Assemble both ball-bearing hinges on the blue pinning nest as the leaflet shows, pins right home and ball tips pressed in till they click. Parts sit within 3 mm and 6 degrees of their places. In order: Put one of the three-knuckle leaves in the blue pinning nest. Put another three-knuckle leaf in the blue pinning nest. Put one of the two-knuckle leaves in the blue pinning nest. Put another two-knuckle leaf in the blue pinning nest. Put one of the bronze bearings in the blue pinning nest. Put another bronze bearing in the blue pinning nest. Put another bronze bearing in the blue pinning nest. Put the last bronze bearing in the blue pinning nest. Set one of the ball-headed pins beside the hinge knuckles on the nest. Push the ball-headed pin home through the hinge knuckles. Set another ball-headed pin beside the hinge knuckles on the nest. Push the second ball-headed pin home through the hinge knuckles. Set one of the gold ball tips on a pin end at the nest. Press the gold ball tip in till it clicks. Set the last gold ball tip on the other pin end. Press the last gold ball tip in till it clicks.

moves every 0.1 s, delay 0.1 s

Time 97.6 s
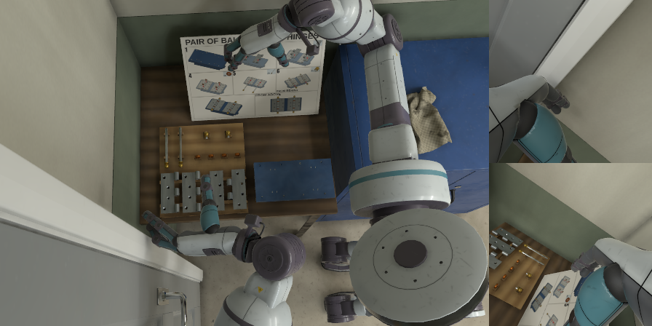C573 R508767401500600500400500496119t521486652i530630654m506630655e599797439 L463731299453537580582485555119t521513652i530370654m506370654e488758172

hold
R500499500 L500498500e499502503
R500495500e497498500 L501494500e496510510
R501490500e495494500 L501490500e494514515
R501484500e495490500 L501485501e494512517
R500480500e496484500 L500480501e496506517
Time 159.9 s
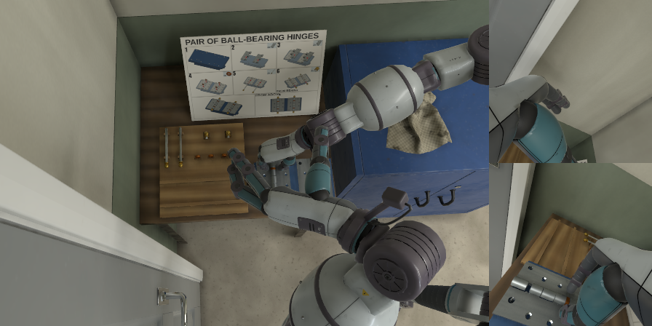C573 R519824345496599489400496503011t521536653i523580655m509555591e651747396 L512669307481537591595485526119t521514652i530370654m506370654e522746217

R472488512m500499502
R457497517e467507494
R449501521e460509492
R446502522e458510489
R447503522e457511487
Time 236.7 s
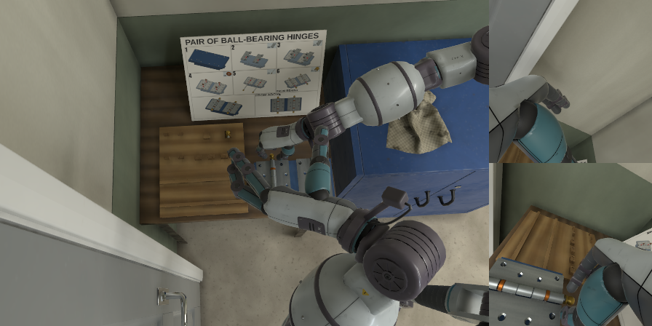C573 R519827355494599489402496518013t520535652i524581654m509555588e654747396 L512669307481537591595485526119t521514652i530370654m506370654e522746217

R509501512t499502501m500500502
R511503508t498504500
R510503503
Rm500500501
hold
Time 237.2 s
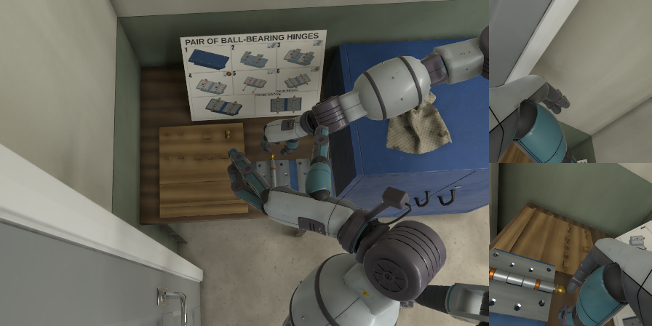C573 R523827360494599489402496518012t522535653i523580654m509554592e658744397 L512669307481536591595485526119t521514652i530370654m506370654e522746217

hold
hold
R501501498
R501501497
R501501496
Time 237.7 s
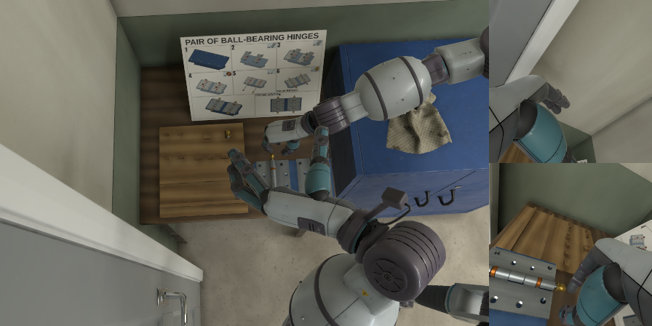C573 R523828359494599489402496518012t521535653i523580654m509554593e658744397 L512669307481536591595485526119t521514652i530370654m506370654e522746217

R500500496
R501499495
R502498495
R502498494i500498500
R502498492
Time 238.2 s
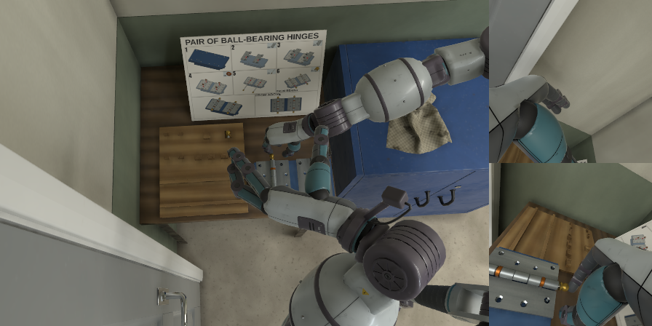C573 R524828358494599489402496519013t521535653i523583655m509554593e658744397 L512669308481537591595485526119t521514652i530370654m506370654e522746217

R501499491i501496500
R501500490i501493499
R502500491i501491498
R503500492i502489498
Ri502487497
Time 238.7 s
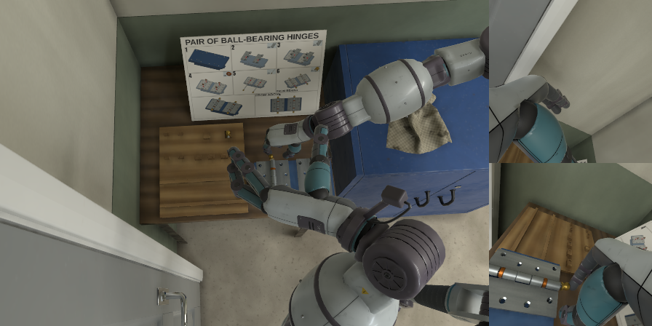C573 R524827357494599489402496519015t521535653i522588656m509554593e658744397 L512669308481537591595485526119t521514652i530370654m506370654e522746217

R504500492i502485497
Ri503484497
R504501493i503484497
R501500493i503485497
R499500493i503484496
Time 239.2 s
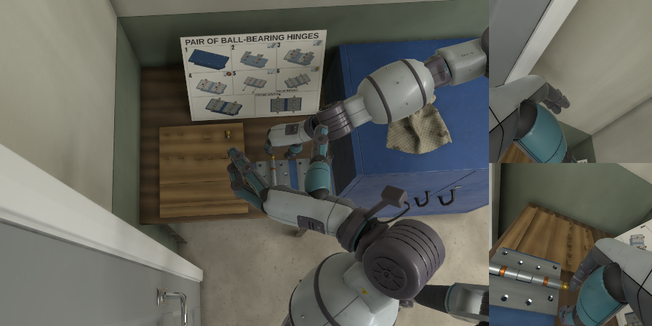C573 R525827357494599489402496520014t521535653i522585656m509554593e659744397 L512669308481537591595485526119t521514652i530370654m506370654e522746217

R497499492i503484496
R497499492i503484496
hold
hold
hold
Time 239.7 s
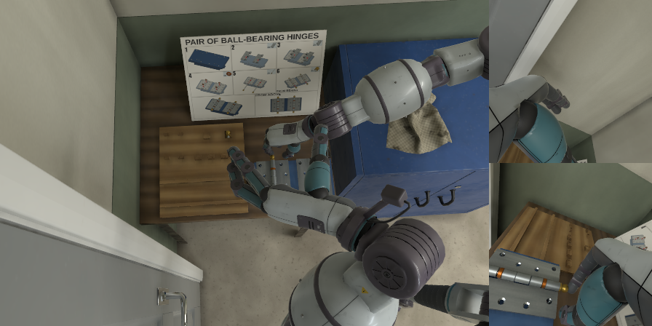C573 R523827357494599489402496520011t521535653i523579655m509554593e658745397 L512669308481537591595485526119t521514652i530370654m506370654e522746217

R500500491
R499501491
hold
Ri502490497
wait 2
R500498499499497500500i502491498
R499495507i502492498
